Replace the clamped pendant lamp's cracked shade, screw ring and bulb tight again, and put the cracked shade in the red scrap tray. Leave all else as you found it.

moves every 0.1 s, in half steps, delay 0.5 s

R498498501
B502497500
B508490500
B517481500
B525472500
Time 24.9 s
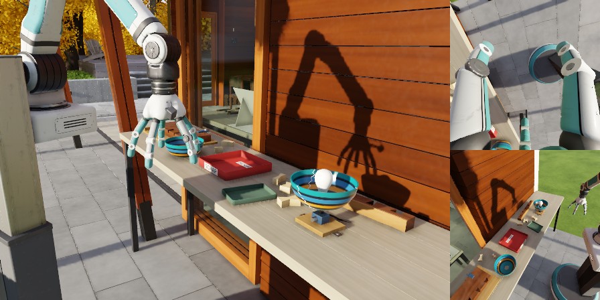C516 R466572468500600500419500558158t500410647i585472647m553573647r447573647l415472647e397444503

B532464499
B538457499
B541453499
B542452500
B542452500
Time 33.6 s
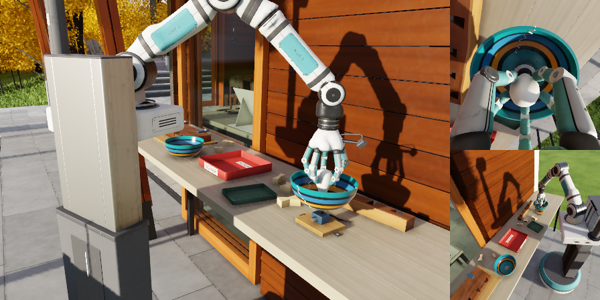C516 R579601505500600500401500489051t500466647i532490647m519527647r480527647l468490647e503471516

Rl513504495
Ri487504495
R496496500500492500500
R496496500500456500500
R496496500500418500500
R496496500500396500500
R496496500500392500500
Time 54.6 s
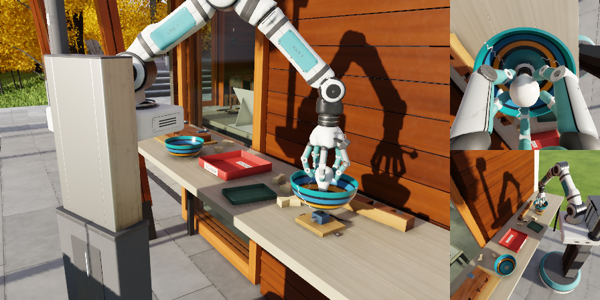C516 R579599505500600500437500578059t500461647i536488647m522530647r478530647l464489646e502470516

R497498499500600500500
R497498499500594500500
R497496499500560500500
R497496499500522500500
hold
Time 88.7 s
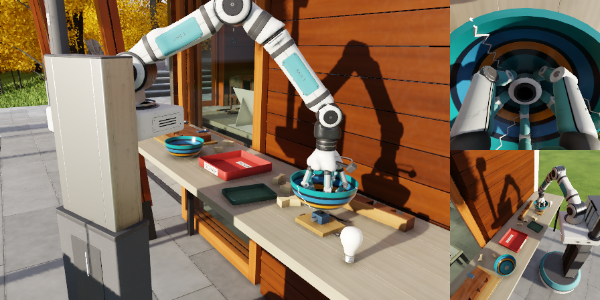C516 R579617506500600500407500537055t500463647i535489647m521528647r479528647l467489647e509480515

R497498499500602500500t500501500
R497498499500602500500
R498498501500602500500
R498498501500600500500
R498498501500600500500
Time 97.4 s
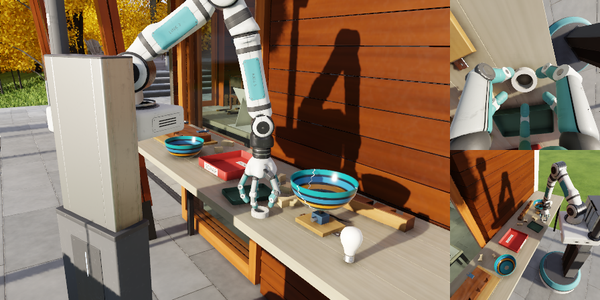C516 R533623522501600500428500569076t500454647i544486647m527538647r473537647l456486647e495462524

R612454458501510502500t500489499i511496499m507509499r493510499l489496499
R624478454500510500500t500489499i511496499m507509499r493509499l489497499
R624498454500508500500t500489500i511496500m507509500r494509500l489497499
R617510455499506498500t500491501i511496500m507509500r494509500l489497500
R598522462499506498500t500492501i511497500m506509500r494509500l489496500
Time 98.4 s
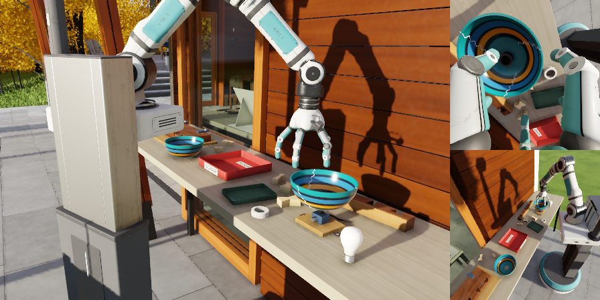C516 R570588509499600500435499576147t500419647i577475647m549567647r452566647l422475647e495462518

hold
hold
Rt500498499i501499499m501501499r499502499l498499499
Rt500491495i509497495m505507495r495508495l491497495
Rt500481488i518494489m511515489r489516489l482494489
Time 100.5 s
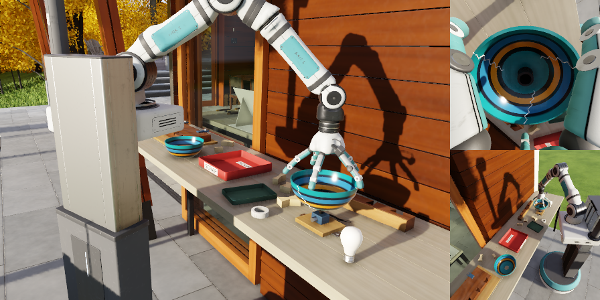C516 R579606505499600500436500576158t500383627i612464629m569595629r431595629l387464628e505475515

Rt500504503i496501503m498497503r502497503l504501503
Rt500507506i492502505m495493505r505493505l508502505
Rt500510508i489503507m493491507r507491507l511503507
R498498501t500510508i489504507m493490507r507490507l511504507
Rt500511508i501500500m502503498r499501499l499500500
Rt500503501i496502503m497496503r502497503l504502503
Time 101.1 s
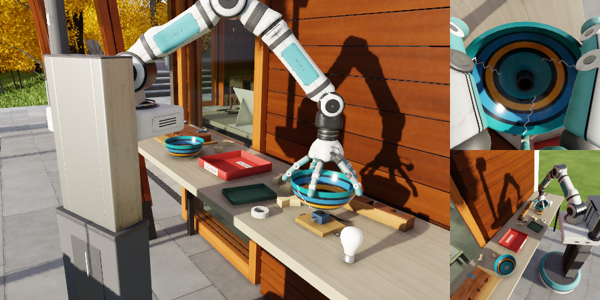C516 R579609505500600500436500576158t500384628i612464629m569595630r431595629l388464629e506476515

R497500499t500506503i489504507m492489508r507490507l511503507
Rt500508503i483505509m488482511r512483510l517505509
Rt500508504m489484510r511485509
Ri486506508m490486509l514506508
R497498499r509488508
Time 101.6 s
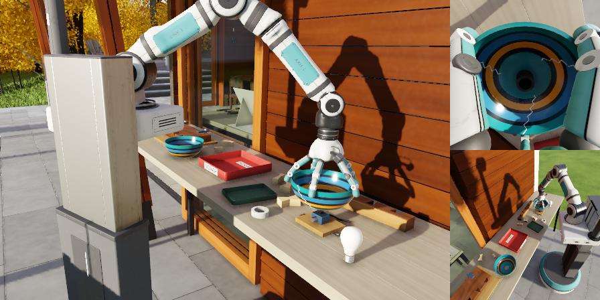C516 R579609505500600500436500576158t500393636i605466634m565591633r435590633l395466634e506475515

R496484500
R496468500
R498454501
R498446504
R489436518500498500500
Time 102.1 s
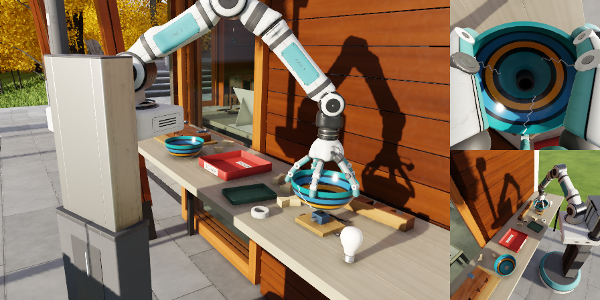C516 R579608505500600500436500576158t500393635i603466635m564588635r437587635l397466635e506476515

R478430538500494500500
R465444571500486500500
R454466596500480500500
R447482609500478500500
R446490610500478500500
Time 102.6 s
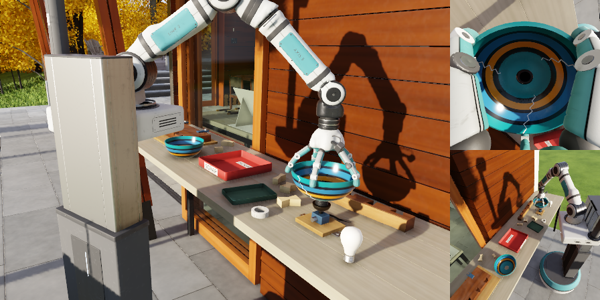C516 R578598507500600500435500576158t500393635i603466635m564588635r437587635l397466635e501469517

R445496608501476502500
R446500607501474502500
R447502609503474501500i486507508m490486509r510488508l513506507
R446504610502474499500
R446506607502472499500
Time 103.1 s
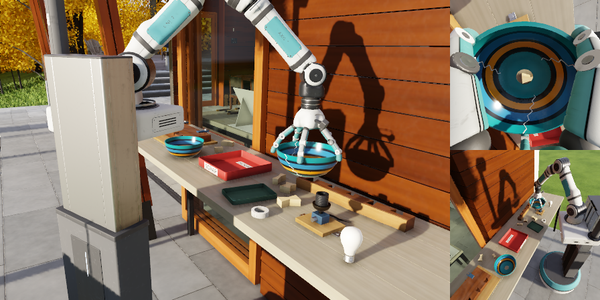C516 R567589531500600499423501564158t500393635i603466635m564588635r437587635l397466635e491458528

R446508607501472502500
R446510607501472502500
R446514607500472500500
R446516607502472499500
R446516607503474501500
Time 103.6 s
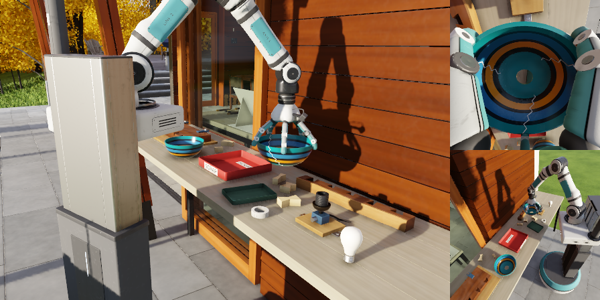C516 R553591561500600500410501543158t500393635i603466635m564588635r437587635l397466634e485455541

R448516606503474501500
R450520605501474502500
R450524605500474500500
R450526605502474499500
R449528603503476501500
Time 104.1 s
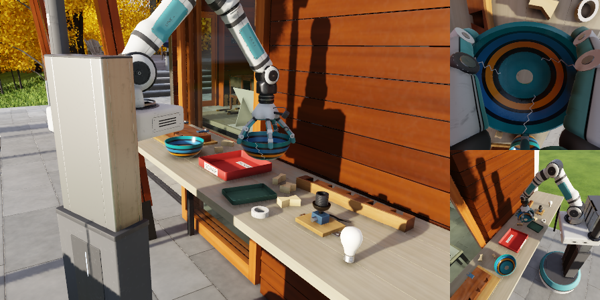C516 R539596590500600499402500518158t500393635i603466635m564588635r437587635l397466634e481457555

R451532602503476501500
R451538600503478501500
R454546593500480500500t500507504i487508508r511488509l512507508
R467554570500486500500
R478558545503490501500
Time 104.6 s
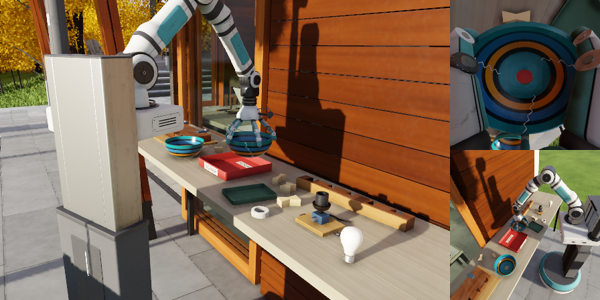C516 R525603619500600499400500494158t500393635i603466635m564588635r437587635l397466634e478464571

R490548519m489485510
R499534503
R502516496
hold
hold
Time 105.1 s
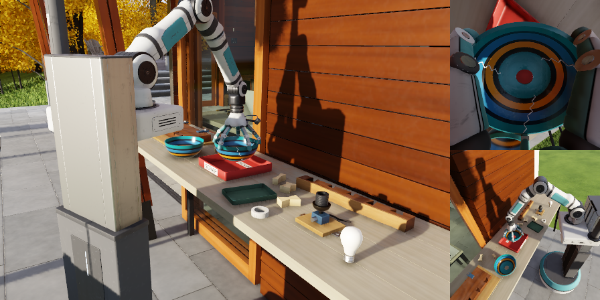C516 R515617641500600499402500478158t500393635i603466635m564588635r437588635l397467635e476477586

hold
hold
hold
R502496496
R501494495
R501494495
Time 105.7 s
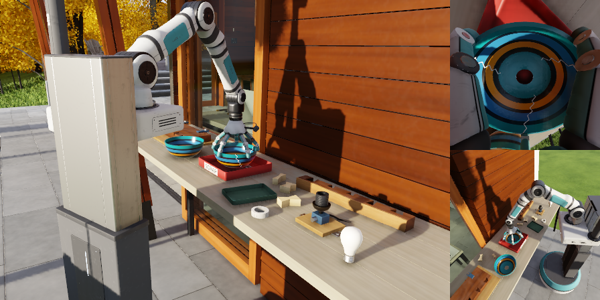C516 R515623642500600500402500478158t500393635i603466635m564588635r437588635l397467635e478481588

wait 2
Rt501506504i487509508m488484510r511487509l512505507
R501500497
R501502497
R501506497
R499506498
R499506498
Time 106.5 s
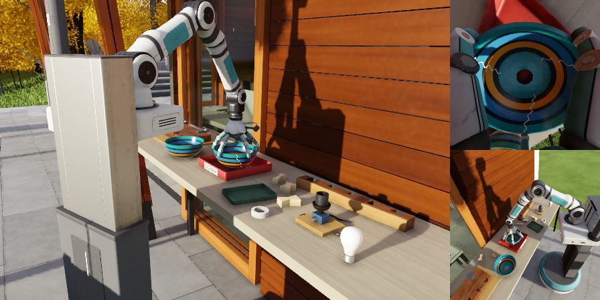C516 R515622641500600500402500478158t500393635i603466635m564588635r437588635l397467635e478481588

R499506498
R501506497
R501506497
R501506497
R501508497
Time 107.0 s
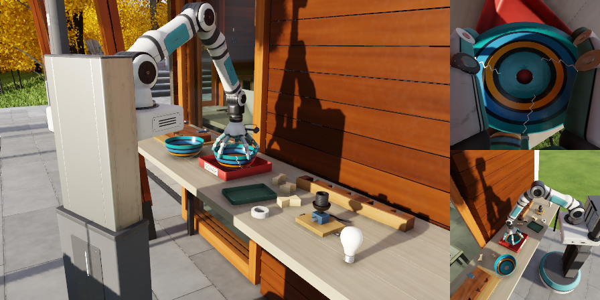C516 R515625641500600500402500478158t500393635i603466635m564588635r437587635l397466635e478482589

R501496497t501506503i487508508m488483510l511507507
hold
hold
hold
hold
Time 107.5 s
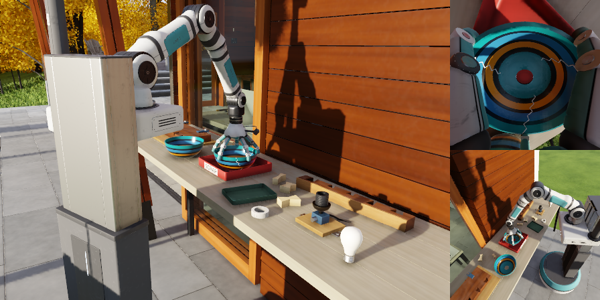C516 R515626642500600500402500478158t500393635i603466635m564588635r436587635l397466635e479484589

hold
R498498497t500504502i491506506m492489507r508491506l508504505
R498498497501500497500t500501501i497502502m498497503r502497502l502501502
Rt500499500i501500500m500501500r500501500l499500500
R501498497t500499499i501500500r500501500
Ri501500500m500499500r500501500l499500500
R500494496t500499499i501500500m501500500l499500500
R500482496t500496497i503499498m502503498r498503498l497499498
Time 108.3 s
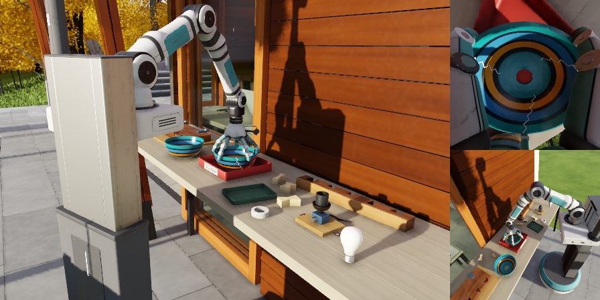C516 R515626641500600500402500478158t500393634i603466634m564588635r436587635l397466634e478483589

R497466499t500492493i506498495m504506495r496506495l494498495
R488448507500496500500t500494495i506498496
R473436520500492500500t500496497i504499497l496499497
R443438545500486500500m502502498
R413448566501478502500
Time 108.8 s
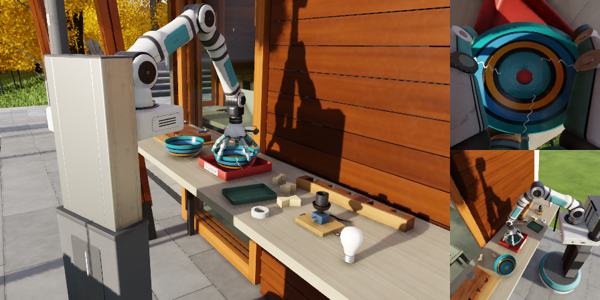C516 R515625641501600500402501478158t500391633i606465633m565590633r435590634l394465633e478482589

R398460580501474502500
R395470582500474500500
R393478583500474500500
R395486582501476502500
R395492582501476502500
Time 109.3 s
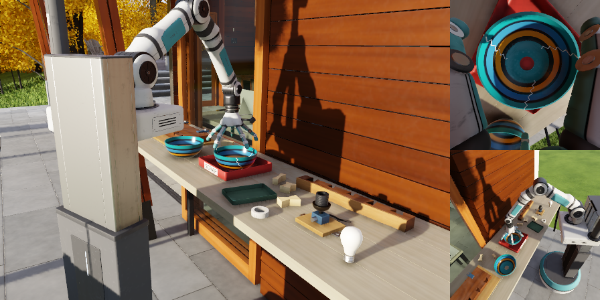C516 R506612648501600500405501470158t500383627i612463629m569595629r431595629l388463629e469474588

R395500582501476502500
R395510582500478500500
R402522575500480500500
R425540555501486502500
R454556533503492501500
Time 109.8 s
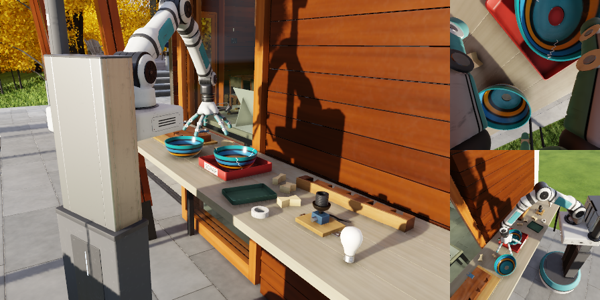C516 R478606671501600500414501449158t500383627i612464629m569595629r431595629l387463628e453477597

R482552513503496501500
R497538502
R501518497
hold
hold
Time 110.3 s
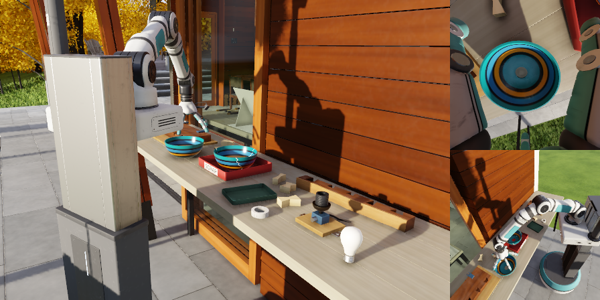C516 R453613690501600499424500435158t500383627i612464629m569595629r431595629l387463628e443493607

hold
R496514493
R492530491500498500500
R492536491
R497530495
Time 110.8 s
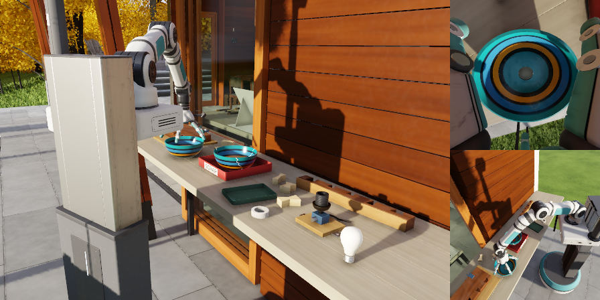C516 R452620691500600500425501434158t500383627i612464629m569595629r431595629l387463628e443497609

R500516496
R501504497
hold
hold
Rt500504503i496501503m498497503r502497503l504501503
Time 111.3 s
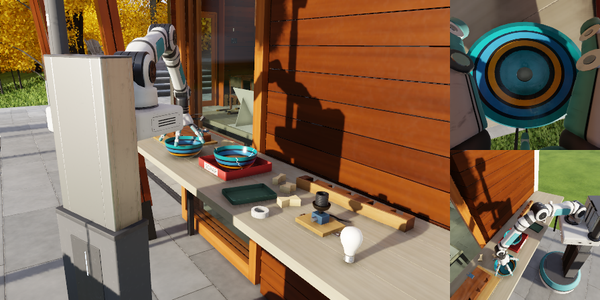C516 R450626690500600500426500433158t500383627i612464629m569595629r431595629l387463628e442501610

Rt500507506i492503505m495493505r505493505l508502505
Rt500510508i490503507m493491507r506491507l511503507
R501496497t500510508i489504507m493491507r507490507l511504507
Rt500500499i501499499m493491507r504494505l498500499
Rt500503502i496501503m498497502r502497502l504501503
Rt500508504i490503506m495493504r505493505l512503507
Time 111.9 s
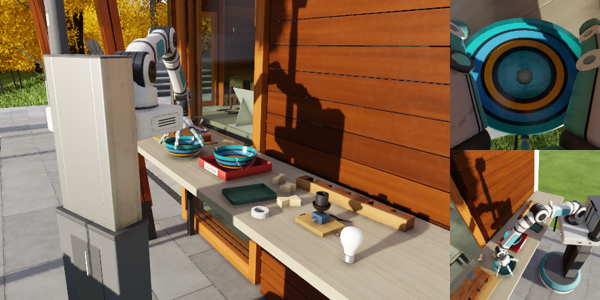C516 R450628690500600500426500433158t500387630i608465632m567592631r433592632l391464631e442501610

Rt500513507i483506509m492490506r508489507l519506510
Ri484505509m492489507l517505509
Rt500510506r508488507
R502496496l515504509
R506478490
R512456481500502500500
R528432461501506502500
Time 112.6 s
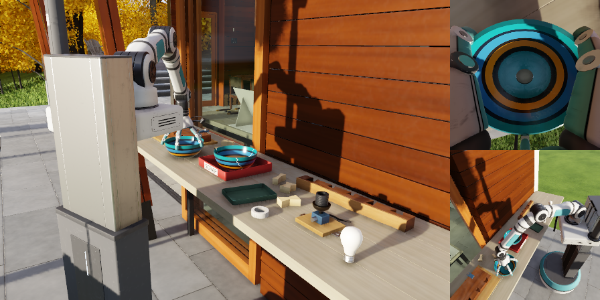C516 R450627690501600500426501433158t500392634i604467634m563587635r437587635l396466634e442501610

R544422436501510502500
R556428417500512500500
R561440409499514498500
R563450406498516501500
R565456405498516501500
R566460402499518498500
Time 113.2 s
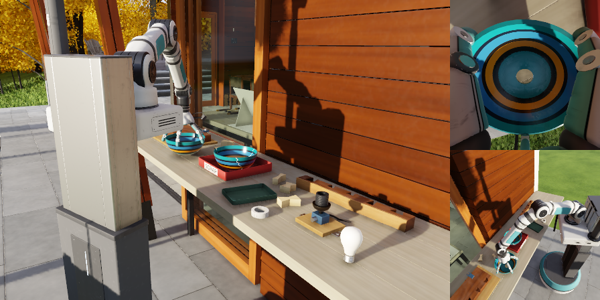C516 R455618685500600501424500435158t500392634i604467634m563587635r437587635l396466634e445487604

R566462402499518498500
R566466402498520501500
R568470401498522501500i485503508
R568472401499524498500
R568472401499524498500
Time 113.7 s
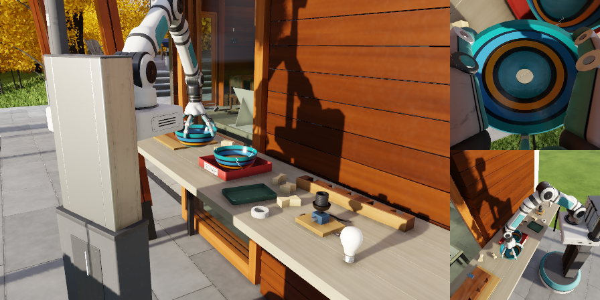C516 R471605660500600501416500446158t500392634i604467634m563586635r437587635l396466634e453467589

R567472399500524500500
R567474399498526501500
R568478401497528499500
R569480400499528498500
R568480398499530498500
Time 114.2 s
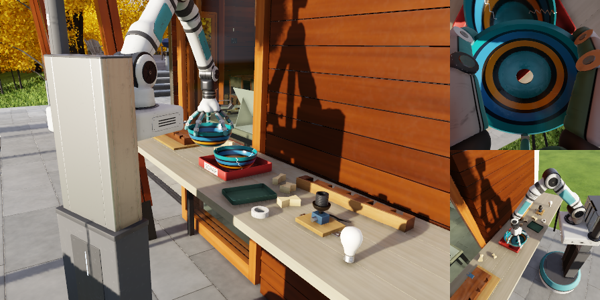C516 R489597635501600501406501465158t500392634i604467634m563586635r437587635l396466634e459455573

R568480398500530500500
R569482400498530501500m493489507r507488507
R569484400497532499500
R568486401499532498500
R568486401499532498500
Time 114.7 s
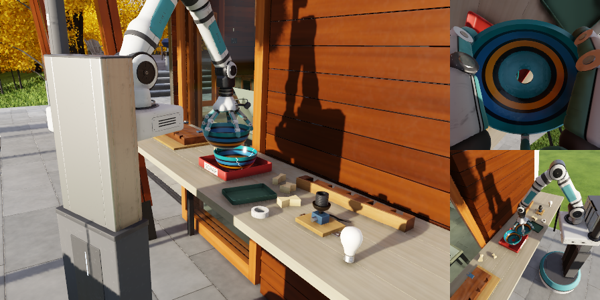C516 R507591608500600501401500489158t500392634i604467634m563586635r437587635l396466634e465449558

R569486400497532499500
R569488400497530499500
R568490398499530498500
R569492400499530498500
R569494400499528498500
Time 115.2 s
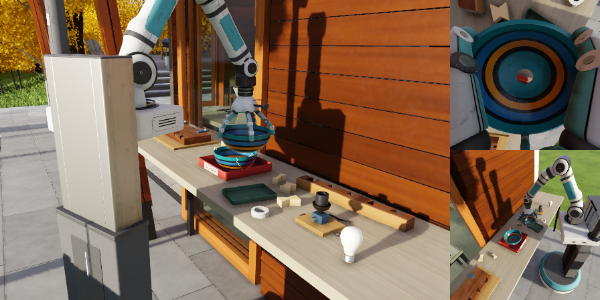C516 R525588582500600501402500519158t500392634i604466634m563586635r437587635l396466634e470447546

R569494400499526498500
R568496398498526501500
R569498400497526499500
R568502401499524498500
R566504402499522498500
